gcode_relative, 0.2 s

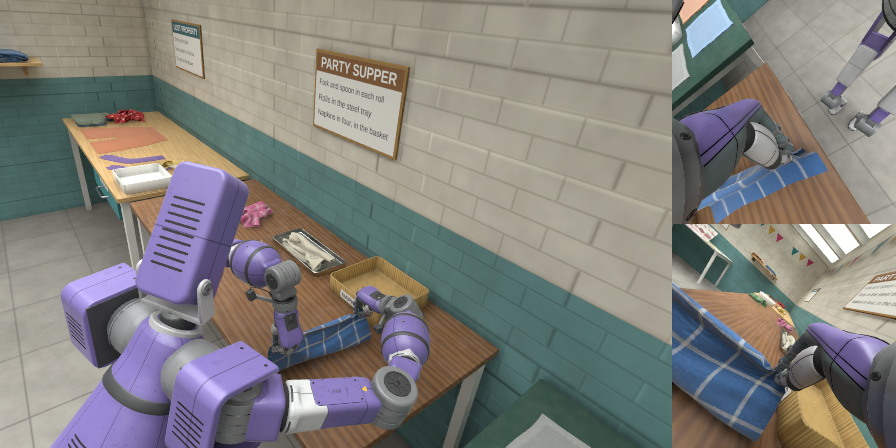R 649 -95 111, 22 40 -89, 23 86 45, 0, tips 16 40 125, 22 52 126, 4 49 126, -13 47 122. L 363 -21 121, 9 44 -89, 23 86 45, 0, tips 14 -38 124, 22 -48 125, 5 -48 126, -13 -47 122. Base. Camera -230 -598 937, 72 51 -46, 60 -79 7

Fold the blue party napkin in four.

T1 G91 G1 X4.8 Y19.0 Z16.7 A-1.2 B-0.5 C-0.7 S0.0
T2 G91 G1 X5.3 Y19.8 Z17.2 A-0.8 B0.9 C0.3 S0.0
